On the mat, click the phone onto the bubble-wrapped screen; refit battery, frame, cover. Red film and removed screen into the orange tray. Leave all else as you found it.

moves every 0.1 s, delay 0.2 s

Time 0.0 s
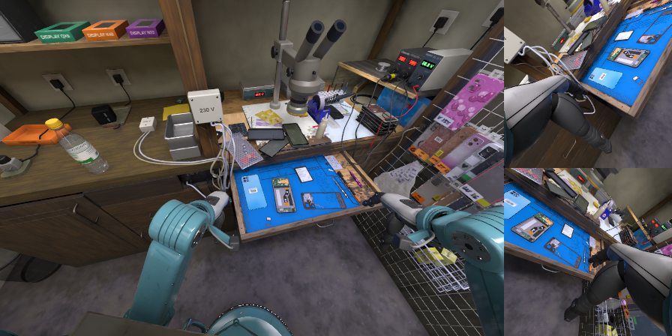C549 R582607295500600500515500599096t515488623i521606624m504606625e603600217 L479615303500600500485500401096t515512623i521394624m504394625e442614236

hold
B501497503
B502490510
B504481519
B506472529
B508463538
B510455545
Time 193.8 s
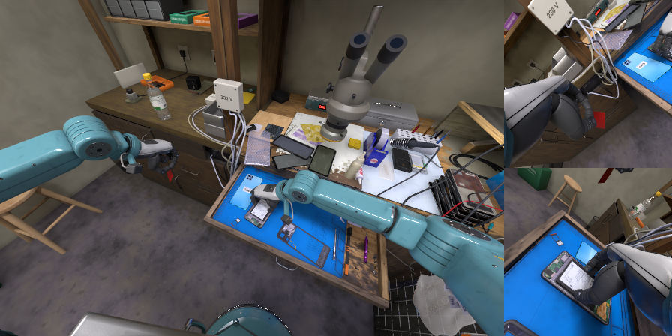C549 R511640326499600501418499558043t515520624i521576625m504579625e590581272 L435603340500600500457500410000t517460606i519449609m507455563e373556267

Ri500501500
Rt500495500
Rm501499500
Rt501495501
hold
Rt501495501m500501500
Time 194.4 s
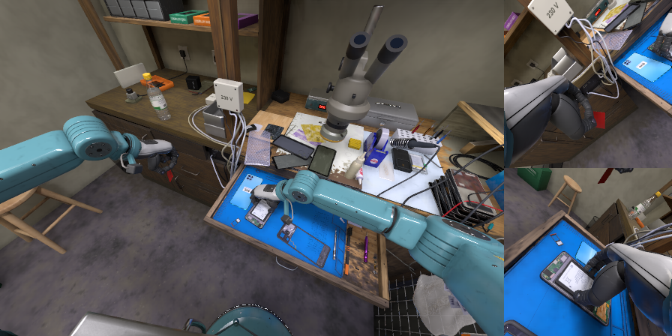C549 R511640326499600501418499558045t515517624i521578625m504577625e590581272 L435603340500600500457500410000t517460606i519449609m507455563e373556267

R500499500
R500497500
R500497500t500496500
Rt500500499
Rt499503499
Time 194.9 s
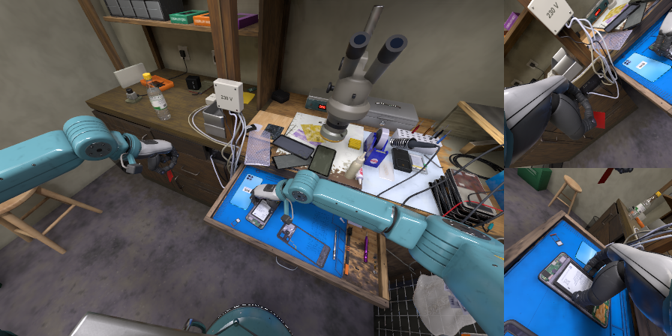C549 R511639326499600501418499558050t516513625i521578625m505578625e591581272 L435603340500600500457500410000t517460606i519449609m507455563e373556267

hold
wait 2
R501500499t500505500i500495500m500494500
R502499497499501499500t500511500i500489500m500489500
Rt500502500i500499500m499500500
Rt501507499i500497499m500499499
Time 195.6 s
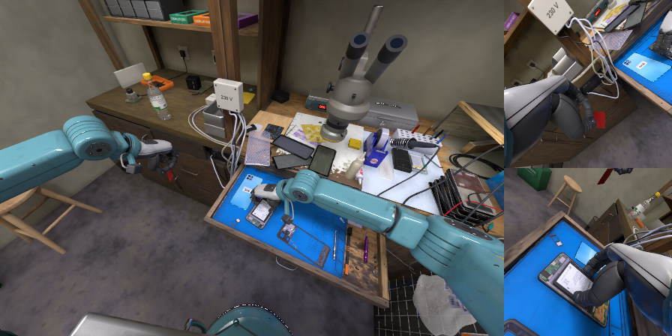C549 R512639326500600500419499558038t515520624i521573625m505572625e591581272 L435602340500600500457500410000t517460606i519449609m507455563e373556267

R500501500t500502500i500496500m500496500
Ri500496500m500495500
R500502500t500502501i500497501m500496501
R500503500t500503500i500498500m500498500
R500504500t500504499i500497499m500498499
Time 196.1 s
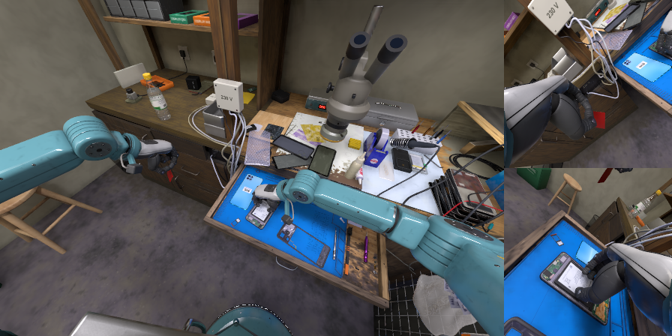C549 R512639326500600500419500559029t515524624i521568625m504568625e591581272 L435602340500600500457500410000t517460606i519449609m507455563e373556267

R500503500t501511497i500493498m500495498
R500504500t501511498i500493499
R500504500t501512497i500493498m500496499
Rt500506499i500496499
Rt499491503i500506502m500504502
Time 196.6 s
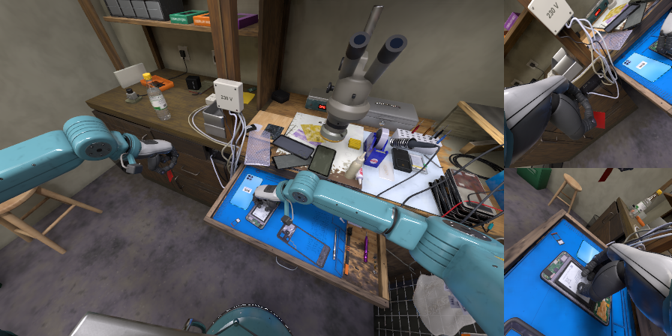C549 R512641326500600500419499558010t516537622i521561624m504562624e591582272 L435603340500600500457500410000t517460606i519449609m507455563e373556267

Ri500509503m500505502
Rt499488503i500511503m500506502
R501503500t499490502i500509502m500504501
R501498500500500500500t499490501m500503501
R500493500i500507501
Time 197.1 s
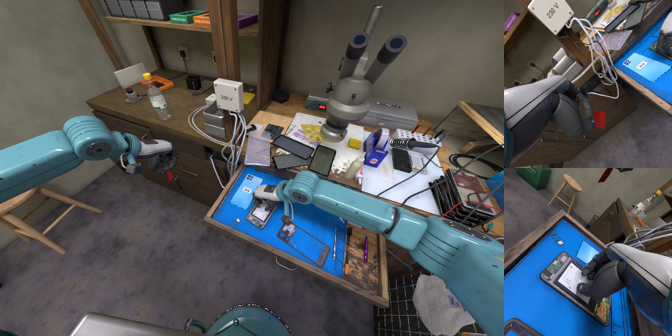C549 R512640326499600500419499558021t515531624i521565625m504567625e591582272 L435603340500600500457500410000t517460606i519449609m507455563e373556267

R500493501t500497500i500503500m500499500
R500496500t500502500i500497499
Rt500503500i500495499m500498499
Rt500503500
hold
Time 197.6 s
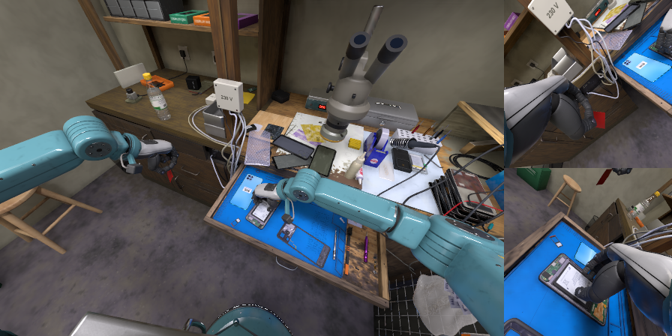C549 R512638326499600500419499558027t515525625i521568626m504567626e591581272 L435602340500600500457500410000t517460606i519449609m507455563e373556267

hold
R504490496500494500500t500494500i500506500m500506500
R509481492500488500500t500489500i500511500m500512500
R512486490500484500500t500484500i500516500m500516500
R513496488500481500500t500483500i500516500m500517500
R513501487500480500500i500511500m500511500
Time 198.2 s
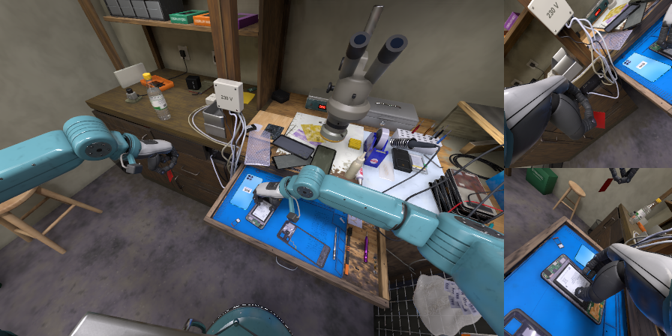C549 R514633324499600501413499549041t515519625i521575625m504575625e596577272 L435602340500600500457500410000t517460606i519449609m507455563e373556267

R513501488499481500500
R513501488499481500500e508493499
R514501488500481500500
R514501488500481500500
R514501488499481500500
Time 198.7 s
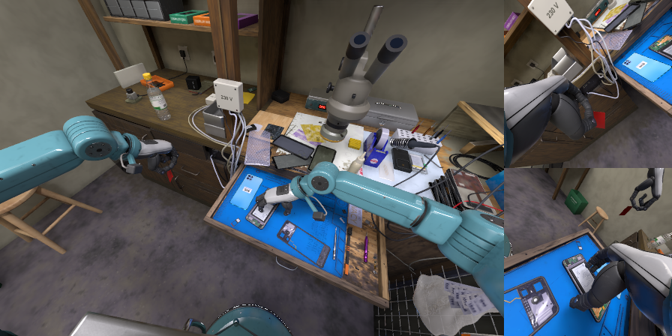C549 R521633317499600500401499515069t515505625i521588626m504589625e601573271 L435602340500600500457500410000t517460606i519449609m507455563e373556267

R513501488499481500500
R513501488500481500500
R513501487500481500500
R514501487500481500500
R514502488500481500500
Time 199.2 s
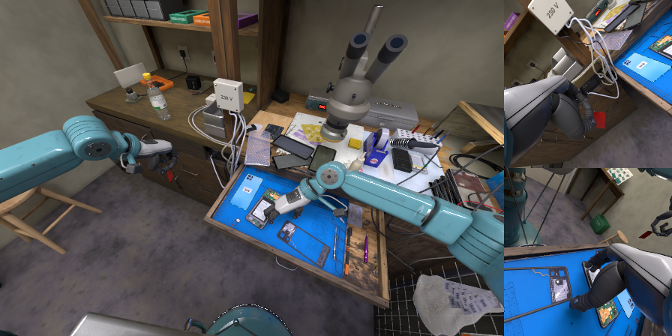C549 R528634310499600500402499479069t515505625i521588626m504589625e602573270 L435602340500600500457500410000t517460606i519449609m507455563e373556266

R514502488500481499500
R513501488500481499500
R513501488500481500500e500495503
R513501488499481500500
R514501488499481499500
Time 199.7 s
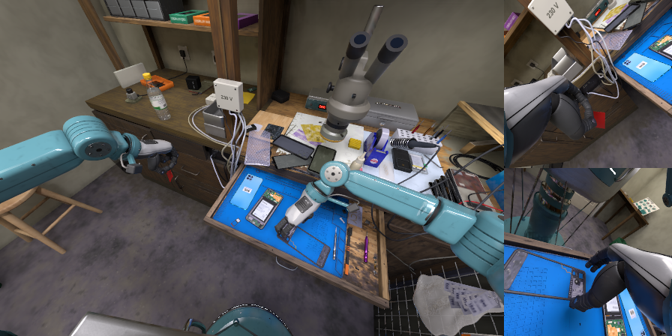C549 R536634303499600500416499446069t515505625i521588626m504589625e603572270 L435602340500600500457500410000t517460606i519449609m507455563e373556267

R513501488500481499500
R512501488500482500500
R508501492500489500500
hold
hold
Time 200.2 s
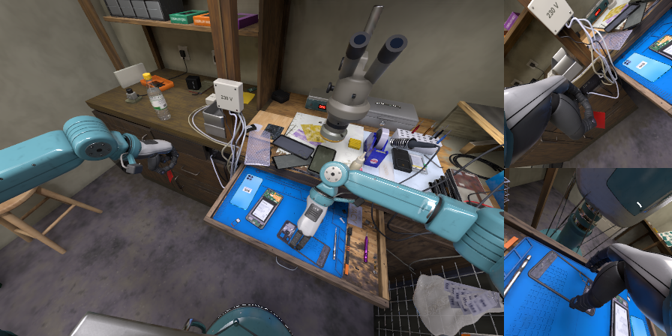C549 R542635297499600499438499421069t515505625i521588626m504589625e603571270 L435603340500600500457500410000t517460606i519449609m507455563e373556267

hold
hold
R499510499
R497519498
R498518498
R500512499500500499500
